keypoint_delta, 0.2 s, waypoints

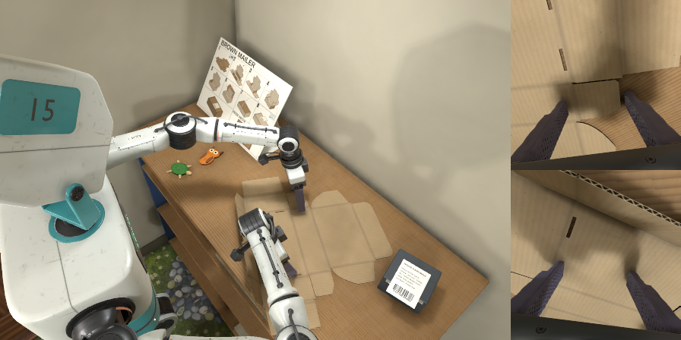R 79 961 503, 33 93 15, -43 0 90, 94. L 138 960 721, 18 98 -7, -16 10 98, 85. Base. Camera 979, 0 75 66, 100 0 0

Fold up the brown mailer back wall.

R501514498499501494495502502 L504502491501500494499500502 B500500500
